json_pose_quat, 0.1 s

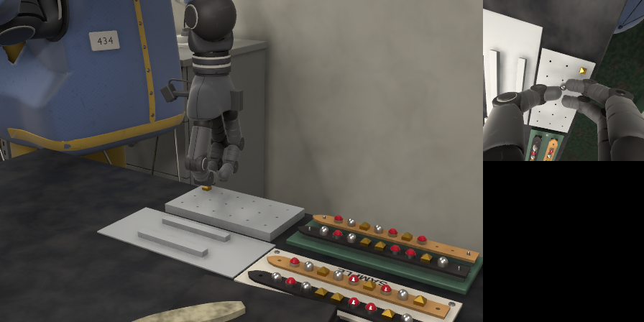R 640 -179 49, 0 0 -100, -39 92 0, 2, tips 0 -14 159, 15 12 161, -15 8 159. Base. Camera 1312 -802 396, -66 68 -32, 72 70 0
{"arm": {"position": [0.640, -0.179, 0.049], "rotation": [0.001, -0.197, 0.980, -0.002], "gripper": 0.002, "thumb": [0.000, -0.014, 0.159], "index": [0.015, 0.012, 0.161], "middle": [-0.015, 0.008, 0.159]}, "base": [0.000, 0.000, 0.000]}

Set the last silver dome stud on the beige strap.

{"arm": {"position": [0.690, -0.167, 0.050], "rotation": [0.001, -0.181, 0.983, -0.002], "gripper": 0.000, "thumb": [0.000, -0.012, 0.157], "index": [0.015, 0.009, 0.159]}, "base": [0.000, 0.000, -0.001]}
